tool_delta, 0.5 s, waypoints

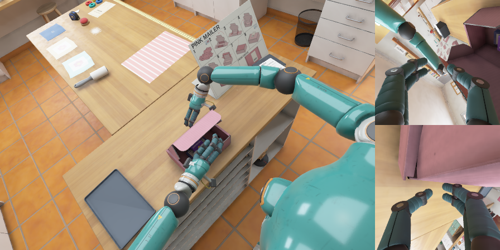R -128 804 549, -40 84 -36, -33 -50 -80, 18, tips 0 -18 146, 12 17 147, -12 17 146. L -33 643 354, 46 14 88, -64 74 22, 38, tips 0 28 146, 12 -27 147, -12 -27 147. Base. Camera 1697, -15 82 55, 98 18 0

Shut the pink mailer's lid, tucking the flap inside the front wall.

R500500500500500500501t500501499i500500500m500500500 L475479501478542543501t500500500i500500500m500500500 B500500500
